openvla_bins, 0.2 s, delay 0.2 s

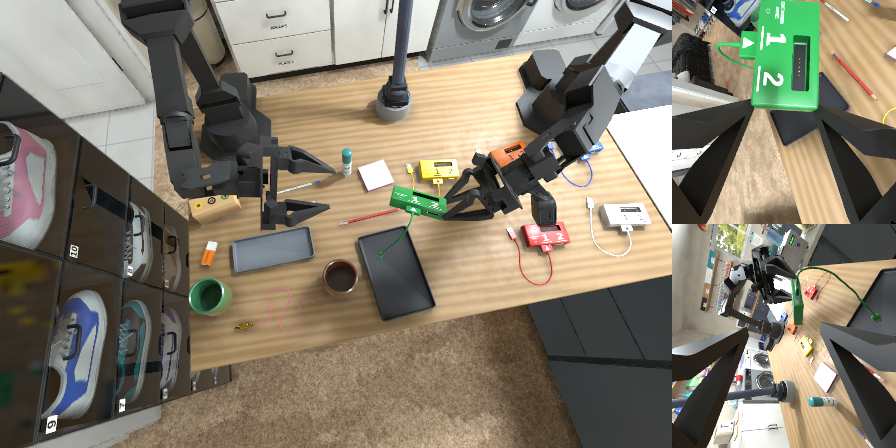R -18 -58 503, 97 0 24, -15 78 60, 66. L 205 -28 560, -70 49 53, 24 -53 81, 54. Camera 748, -3 -37 -93

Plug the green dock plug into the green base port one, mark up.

121 125 127 128 128 128 254 128 128 128 128 128 128 194
